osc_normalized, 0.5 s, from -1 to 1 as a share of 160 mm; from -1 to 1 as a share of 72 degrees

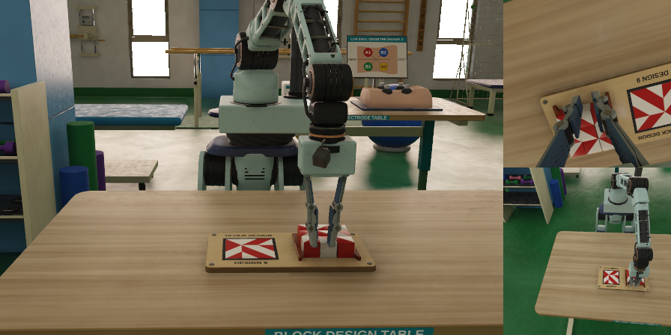R 666 101 69, 0 0 -100, 0 -100 0, 20. Base. Camera 1600 -66 446, -97 3 -26, 3 100 1

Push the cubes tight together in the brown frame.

[-0.246, -0.037, 0.533, 0.001, -0.002, 0.000, -0.36, 0.000, 0.000, 0.000]
